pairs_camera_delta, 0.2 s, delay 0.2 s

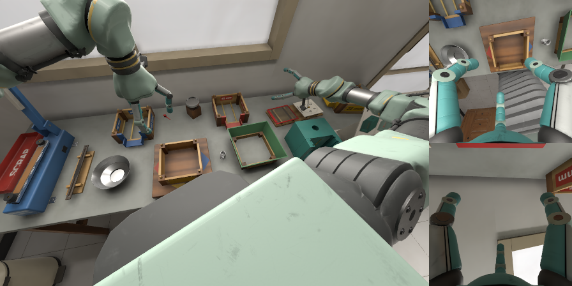R 364 -286 776, -38 -35 86, -86 -20 -46, 142, tips 0 -82 147, 71 41 147, -71 41 147. L -187 -80 449, 0 55 83, 86 -43 28, 89, tips 0 55 147, 44 -26 147, -44 -26 147. Base. Camera 633, 0 -55 -84

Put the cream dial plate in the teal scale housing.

R: position x=+16 y=-1 z=-2 rotation rx=+9.9 ry=+7.4 rz=+17.0 middle middle_x=+0 middle_y=+0 middle_z=+0 | L: position x=+0 y=+0 z=+0 grip=-13 thumb thumb_x=+0 thumb_y=-6 thumb_z=+0 index index_x=-6 index_y=+4 index_z=+0 middle middle_x=+6 middle_y=+4 middle_z=+0
